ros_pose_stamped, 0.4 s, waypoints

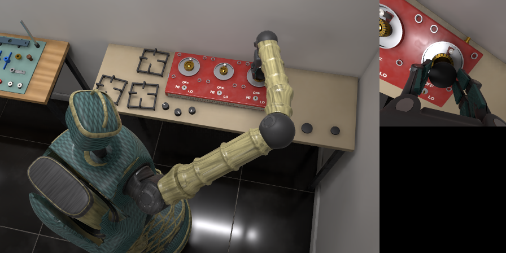R 812 -198 936, -1 -1 -100, 67 -74 0, 58. Base. Camera -60 -636 2482, 27 31 -91, 63 -77 -8
pose: {position: {x: 0.8121, y: -0.1977, z: 0.9361}, orientation: {x: 0.933, y: 0.360, z: -0.004, w: 0.002}}
gripper: {position: 0.0578}
base: {forward: 0.0000, left: 0.0000, turn_left: 0.000}

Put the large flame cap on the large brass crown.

pose: {position: {x: 0.8175, y: -0.1855, z: 0.9281}, orientation: {x: 0.933, y: 0.360, z: -0.001, w: 0.003}}
gripper: {position: 0.0521}
base: {forward: 0.0001, left: 0.0000, turn_left: 0.000}
